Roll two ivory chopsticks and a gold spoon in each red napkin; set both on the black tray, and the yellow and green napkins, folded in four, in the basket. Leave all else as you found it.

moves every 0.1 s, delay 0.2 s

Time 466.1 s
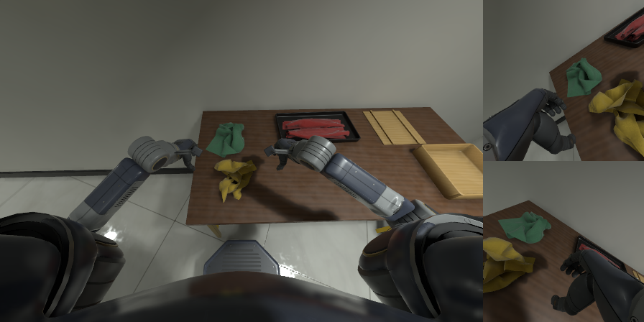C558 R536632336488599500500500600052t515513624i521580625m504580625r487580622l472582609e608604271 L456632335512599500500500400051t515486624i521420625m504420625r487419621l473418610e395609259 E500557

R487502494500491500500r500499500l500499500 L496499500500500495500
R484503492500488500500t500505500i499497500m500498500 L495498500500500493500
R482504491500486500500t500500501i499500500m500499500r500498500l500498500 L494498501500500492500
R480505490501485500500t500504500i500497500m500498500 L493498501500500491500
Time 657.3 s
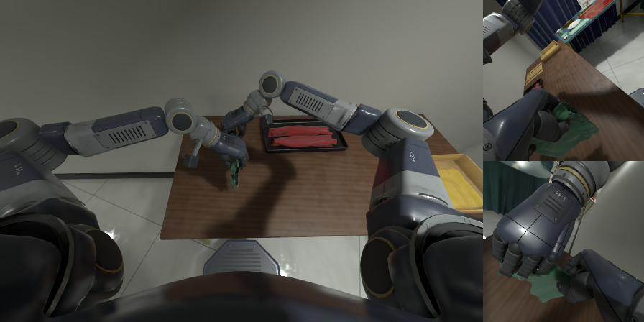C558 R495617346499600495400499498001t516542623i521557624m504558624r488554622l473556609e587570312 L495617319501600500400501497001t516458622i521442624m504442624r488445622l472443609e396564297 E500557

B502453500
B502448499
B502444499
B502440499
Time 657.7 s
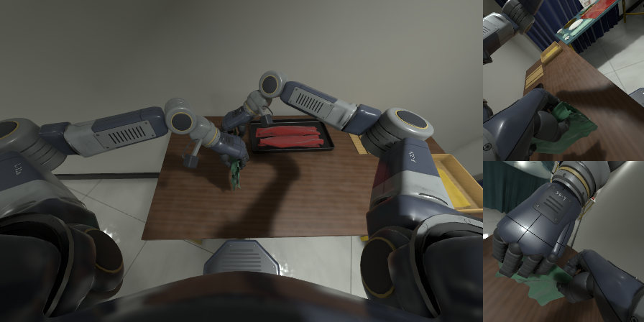C558 R495617346499600495400499498001t516542623i521557624m504558624r488554622l473556609e587570312 L495617319501600500400501497001t516458622i521442624m504442624r488445622l472443609e396564297 E500557

B502437499
B502434499
B503432500
B503431500
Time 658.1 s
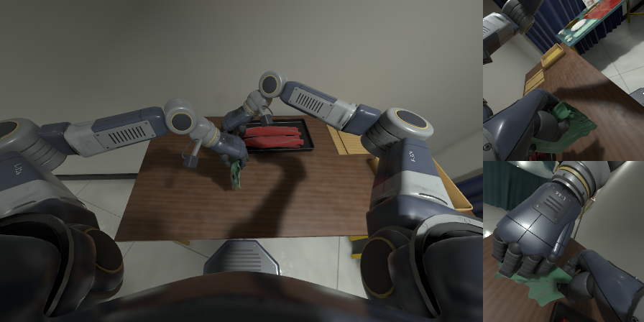C558 R495617346499600495400499498001t516542623i521557624m504558624r488554622l473556609e587570312 L495617319501600500400501497001t516458622i521442624m504442624r488445622l472443609e395564297 E500557

B502430499
B502428499
B503428499
B503429499
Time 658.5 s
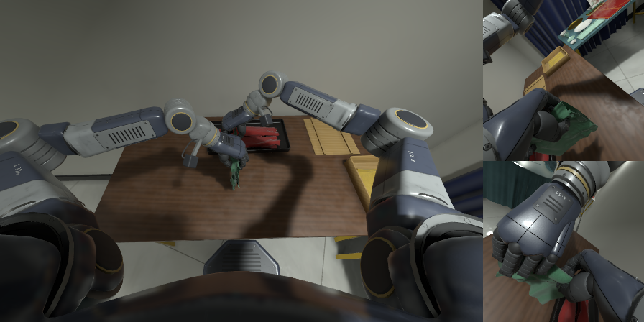C558 R494617346499600495400499498001t516542623i521557624m504558624r488554622l473556609e586570311 L495617319501600500400501497001t516458622i521442624m504442624r488445622l472443609e395564297 E500557

B502430499
B502431499
B503434499
B503437499
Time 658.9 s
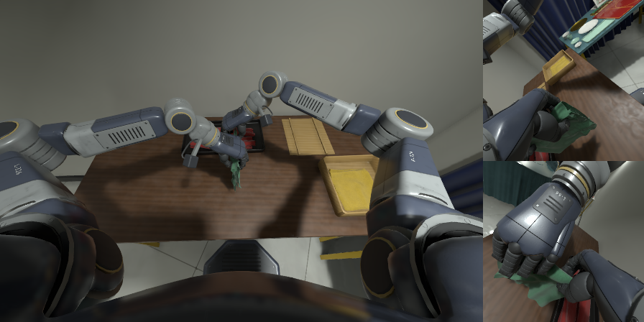C558 R494617346499600495400499498001t516542623i521557624m504558624r488554622l473556609e586570312 L495617319501600500400501497001t516458622i521442624m504442624r488445622l472443609e395564297 E500557

B502439500
B502443500
B502447500
B501452499
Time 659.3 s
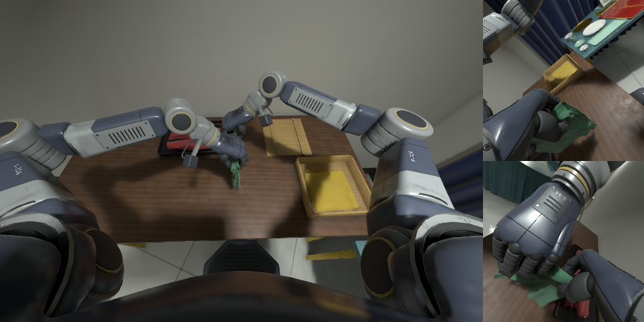C558 R494617346499600495400499498001t516542623i521557624m504558624r488554622l473556609e586570311 L495617319501600500400501497001t516458622i521442624m504442624r488445622l472443609e395564297 E500557

B501457499
B501462499
B502467500
B501473500
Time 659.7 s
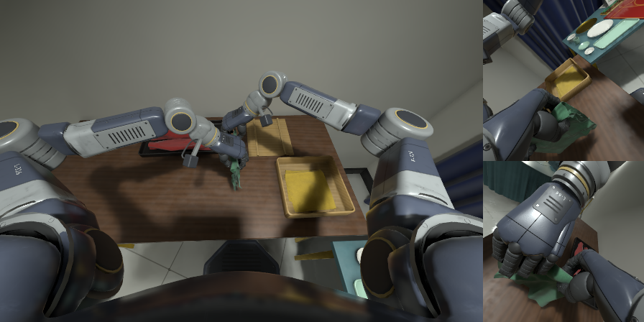C558 R494617346499600495400499498001t516542623i521557624m504558624r488554622l473556609e586570312 L495617319501600500400501497001t516458622i521442624m504442624r488445622l472443609e394564297 E500557

B501480500
B500486500
B500492500
hold
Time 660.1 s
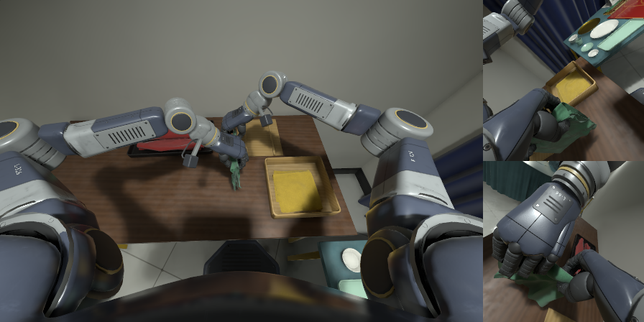C558 R494617346499600495400499498001t516542623i521557624m504558624r488554622l473556609e585570311 L495617319501600500400501497001t516458622i521442624m504442624r488445622l472443609e394564297 E500557

hold
hold
hold
hold
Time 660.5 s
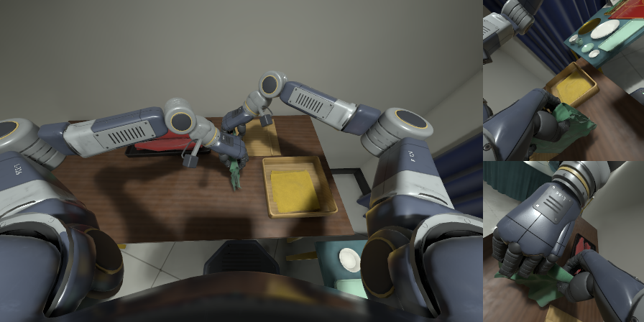C558 R494617346499600495400499497001t516542623i521557624m504558624r488554622l473556609e586570312 L495617319501600500400501497001t516458622i521442624m504442624r488445622l472443609e395564297 E500557

hold
hold
hold
hold
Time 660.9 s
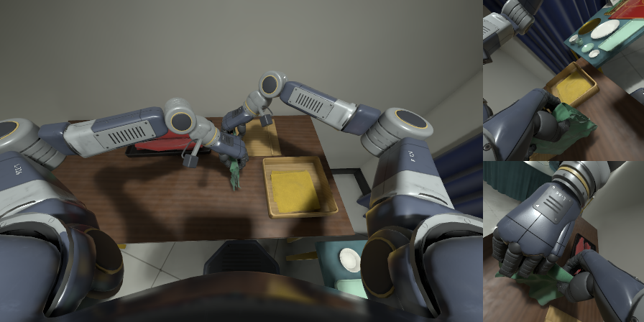C558 R494617346499600495400499498001t516542623i521557624m504558624r488554622l473556609e586570312 L495617319501600500400501497001t516458622i521442624m504442624r488445622l472443609e395564297 E500557

hold
hold
hold
hold
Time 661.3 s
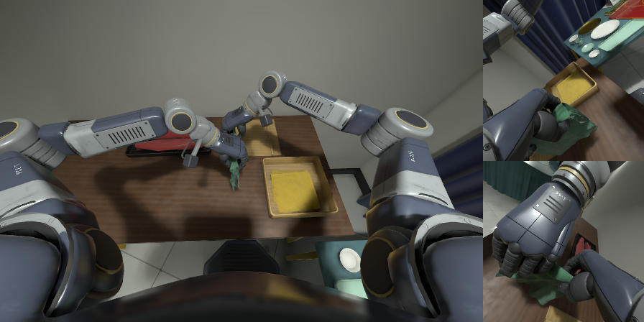C558 R494617346499600495400499498001t516542623i521557624m504558624r488554622l473556609e586570312 L495617319501600500400501497001t516458622i521442624m504442624r488445622l472443609e395564297 E500557

hold
hold
hold
hold
